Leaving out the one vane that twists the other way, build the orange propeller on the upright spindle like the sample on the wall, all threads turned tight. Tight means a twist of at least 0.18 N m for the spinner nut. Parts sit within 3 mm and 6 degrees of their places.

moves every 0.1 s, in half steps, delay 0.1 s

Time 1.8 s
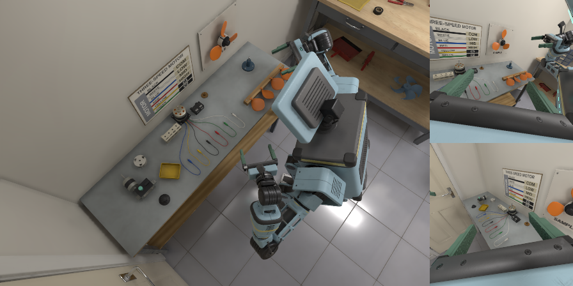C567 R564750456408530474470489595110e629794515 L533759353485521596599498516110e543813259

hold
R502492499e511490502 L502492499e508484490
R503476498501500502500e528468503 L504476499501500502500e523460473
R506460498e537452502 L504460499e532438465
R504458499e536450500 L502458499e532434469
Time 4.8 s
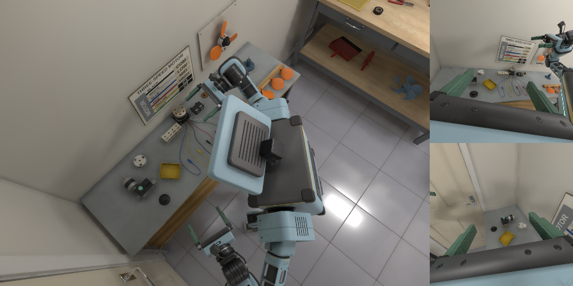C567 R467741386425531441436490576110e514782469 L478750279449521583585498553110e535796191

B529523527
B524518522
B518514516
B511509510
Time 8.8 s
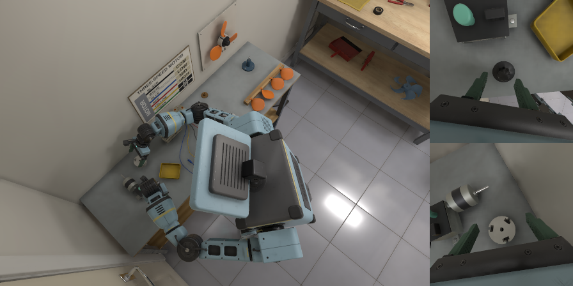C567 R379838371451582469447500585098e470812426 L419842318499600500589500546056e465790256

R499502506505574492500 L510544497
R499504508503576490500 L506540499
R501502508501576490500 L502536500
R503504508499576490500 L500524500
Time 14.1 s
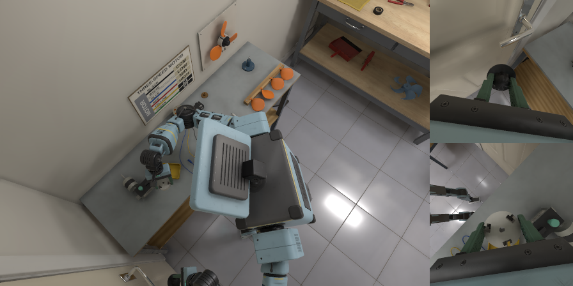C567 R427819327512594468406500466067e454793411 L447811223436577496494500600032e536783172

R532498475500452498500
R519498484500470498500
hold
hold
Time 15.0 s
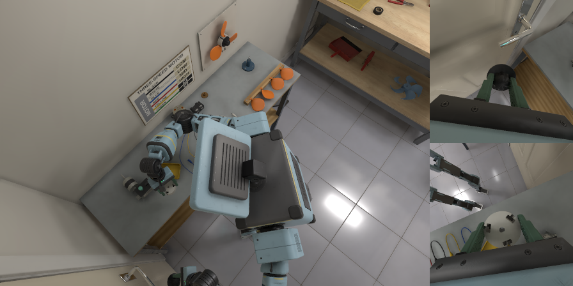C567 R433819323522594473421501439067e452793404 L446811224436577497495500600032e536783173

B497489487
B496486484
B495484482
B494482479
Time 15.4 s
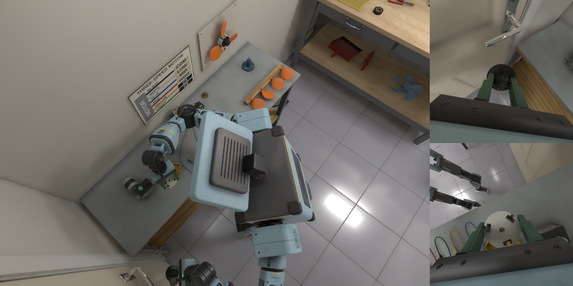C567 R434819332521594472418501442067e456793413 L444811233436577499499500600032e531783178

B493479476
B492477473
B492475471
B491473469
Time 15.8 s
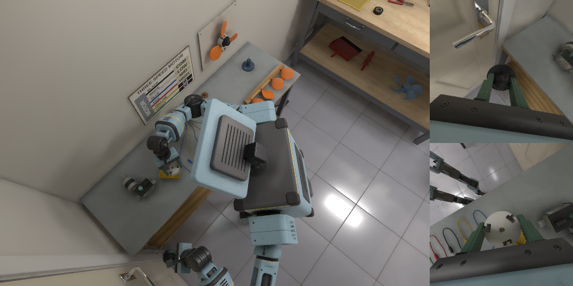C567 R438819350519594471414501448067e465793428 L440811250436577504506500600032e523783189

B491471467
B490470465
B489468462
B489467460
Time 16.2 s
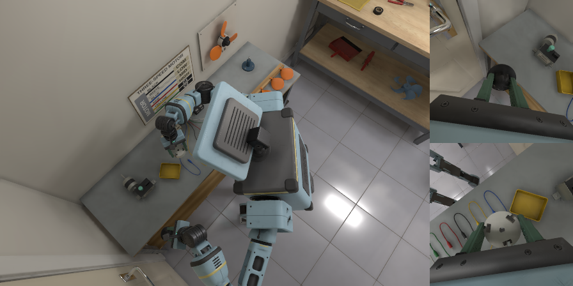C567 R444819374516594469410501457067e479793449 L436811275437577510516500599032e512783206

B488465459
B488464459
B487463457
B487462456
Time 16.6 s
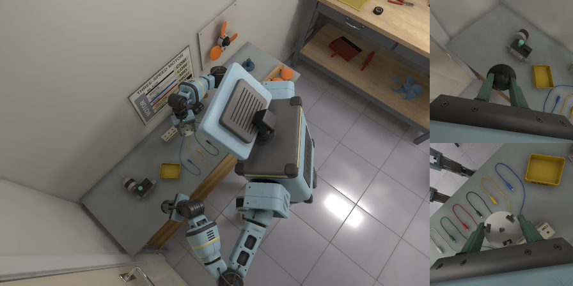C567 R455819403512594468405501469067e499793473 L434811305439577518528500596032e502783227

B487461455
B487461454
B486461454
B486461454
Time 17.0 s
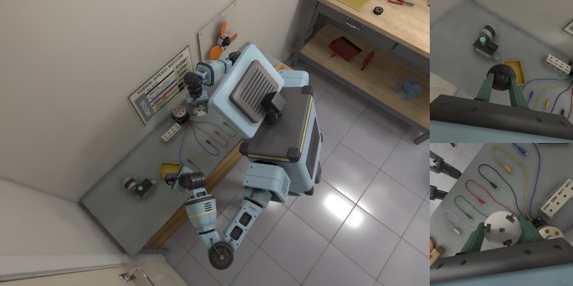C567 R471819433507594466402501482067e524793496 L438811339442577526541500591032e494783252

B486461454
B487461454
B487461455
B487461455
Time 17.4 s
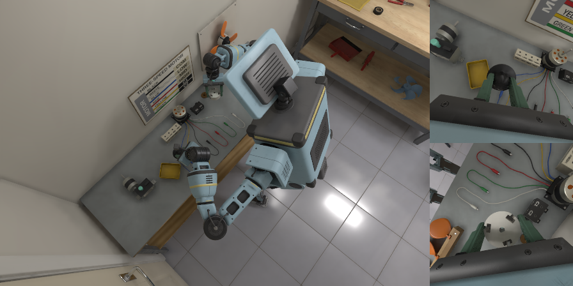C567 R492819461502594466400501496067e553793516 L446811372446577534553500585032e489783279

R501500499 B487462456
B488464458
B488465459
B488466460
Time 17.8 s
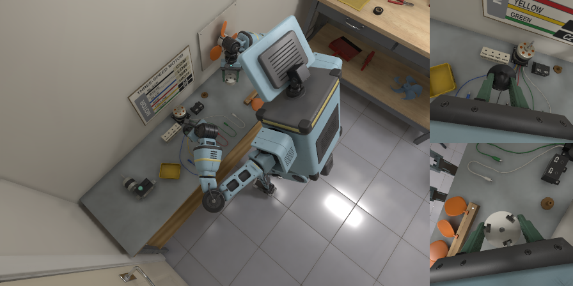C567 R515819485498594466400501509067e583793531 L457811403451577541564500577032e488783304

B489467462
B490469464
B490471465
B491472468
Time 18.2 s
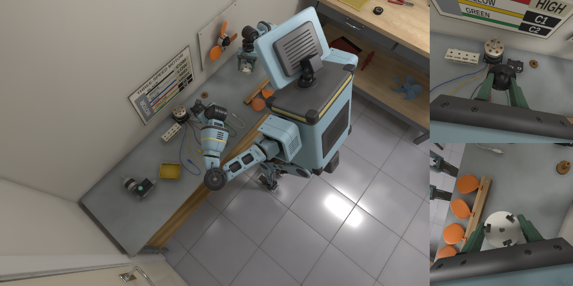C567 R538819503494594466402501521067e611793541 L471811428456577546572500569032e490783327

B492474470
B492476473
B493479475
B494481478
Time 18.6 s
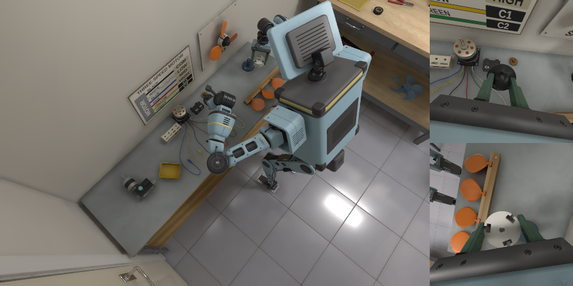C567 R557819515490594467405501530067e634793547 L484811447460577550578500562032e494783345

L498500499 B495483480
B496486483
B496488486
B497491490
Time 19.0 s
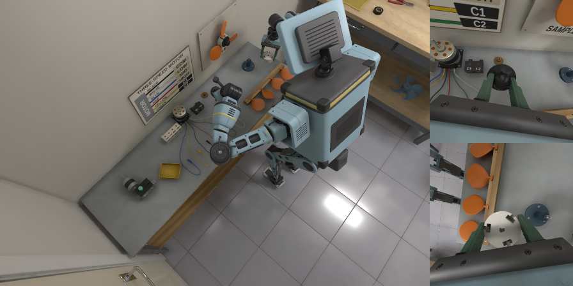C567 R571819522488594467406501535067e649793549 L493811459463577552582500557032e496783356

B498493493
B499496495
hold
hold
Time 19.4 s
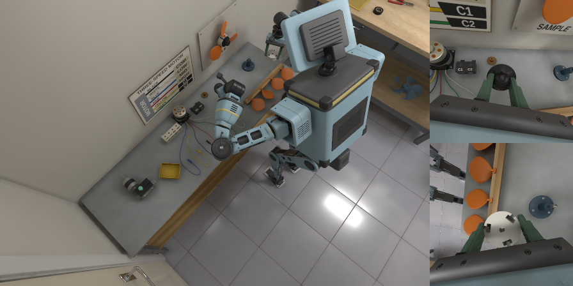C567 R576819525488594468407501538067e655793550 L497811464465577553583500555032e498783361

hold
hold
hold
R480506519
